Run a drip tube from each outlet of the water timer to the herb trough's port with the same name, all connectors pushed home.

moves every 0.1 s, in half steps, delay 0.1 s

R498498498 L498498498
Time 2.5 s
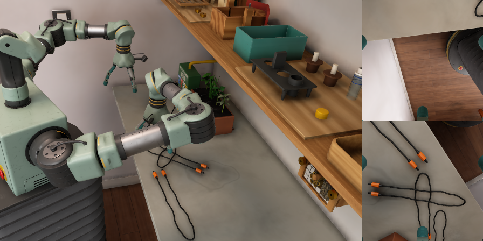C534 R490692506500600500435500576142t500418647i571541647m429541647e519629442 L449685598500600500565500424142t500582647i571459647m429459647e379629589

R498494498 L498494498
R500484498e500490502 L498484498e508490499
R500470498e500476502 L498470496e508474499
R500456498e500460502 L500454496e508460499
R498444496e500450502 L500442496e508450499
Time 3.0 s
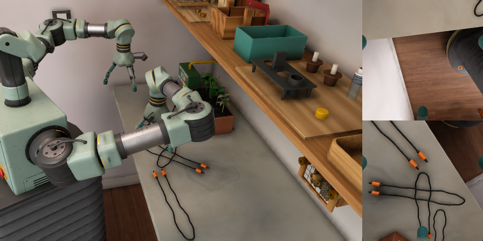C534 R490690506500600500435500576142t500418647i571541647m429541647e518627442 L449683598500600500565500424142t500582647i571459647m429459647e379628589

R498436496e500444502 L498434498e508444499
R498436498e500444502 L498436498e508442499
R498442498e500446502 L498440498e508446499
R498446498e500450502 L498446496e508450499
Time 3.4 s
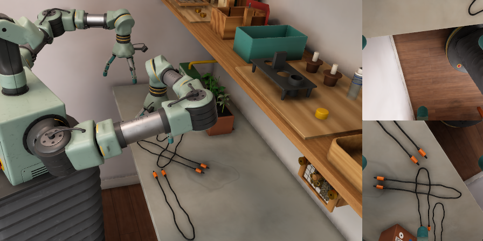C534 R490680506500600500435500576142t500418647i571541647m429541647e518617442 L449672598500600500565500424142t500582647i571459647m429459647e379618589

R500452498e500454502 L500450496e508454499
R500450498e500454502 L500450496e508454499
R498450498e500454502 L498450498e508454499
R498452496e500456502 L498452498e508456499
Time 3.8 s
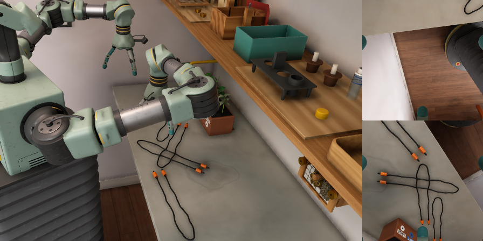C534 R490671506500600500435500576142t500418647i571541647m429541647e518608442 L449663598500600500565500424142t500582647i571459647m429459647e379608589

R498456496e502460502 L498456498e508460501
R498452496e502456502 L498452498e508456501
R498446498e500450504 L498446496e508450499
R498450498e500452504 L498448496e508452499
